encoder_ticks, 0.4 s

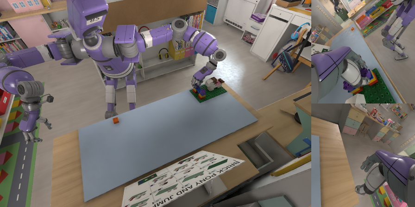R joints 136 50 -101 116 60 -82 87, 556 -180 161, 0 0 -100, 95 -30 0, 51, tips 14 14 124, 23 80 126, 7 80 125, -10 40 66. L joints 107 119 -99 71 139 -89 -121, 143 613 82, 0 0 -100, -45 90 0, 24, tips 16 -26 124, 24 -65 126, 6 -66 125, -10 -43 55. Torso joints 325. Base. Camera 861 402 753, -64 -7 -77, -4 100 -5
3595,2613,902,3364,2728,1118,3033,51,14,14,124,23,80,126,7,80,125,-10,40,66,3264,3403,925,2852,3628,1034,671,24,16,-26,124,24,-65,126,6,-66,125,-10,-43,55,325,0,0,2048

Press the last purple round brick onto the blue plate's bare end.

3595,2613,902,3363,2728,1119,3032,52,15,13,124,23,80,126,7,80,125,-10,40,66,3265,3397,924,2846,3628,1034,671,9,19,-52,116,22,-50,121,6,-53,120,-10,-43,56,325,0,0,2048
